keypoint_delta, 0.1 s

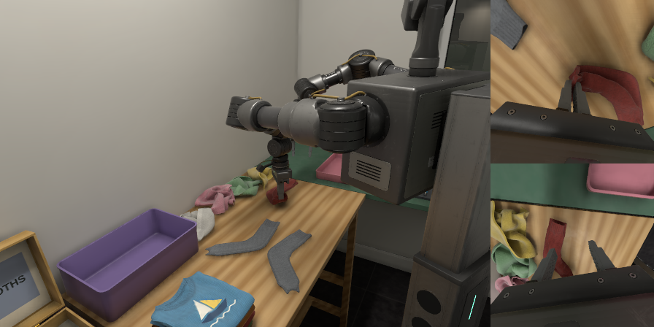R 230 500 1344, 0 100 0, 97 0 -24, 61. L 118 612 1165, 1 100 -4, -12 4 99, 6. Base. Camera 662, -2 37 93, 100 4 0

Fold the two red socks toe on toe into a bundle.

R500500500 L499488519500500485499497485 B500500500
